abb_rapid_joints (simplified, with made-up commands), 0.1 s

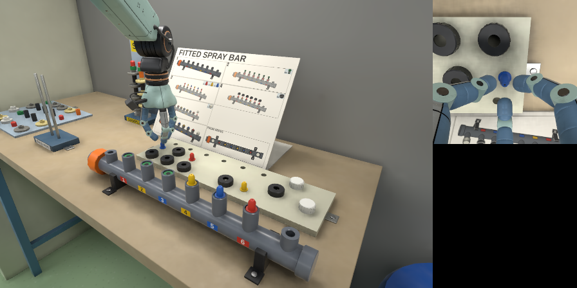R joints -21 51 65 -3 58 -38, 581 230 52, -1 0 -100, 50 87 -1, 22, tips 0 -19 146, 16 9 147, -16 9 147. Torso joints 287. Base. Camera 118 -289 353, 73 52 -43, 58 -81 1
MoveAbsJ [-21.1,51.4,65.1,-3.0,57.5,-37.7], v10, fine, tool0;
g_MoveTo 21.9;
Set_thumb [0.0,-19.1,146.3];
Set_index [16.2,9.4,146.5];
Set_middle [-16.5,9.3,146.7];
Set_torso [287.0];
Set_base [0.0,0.0,0.0];

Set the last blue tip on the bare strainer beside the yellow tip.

MoveAbsJ [-21.0,52.3,65.6,-3.1,56.0,-37.7], v100, fine, tool0;
g_MoveTo 21.7;
Set_thumb [0.0,-19.2,146.3];
Set_index [16.3,9.5,146.5];
Set_middle [-15.7,8.7,146.6];
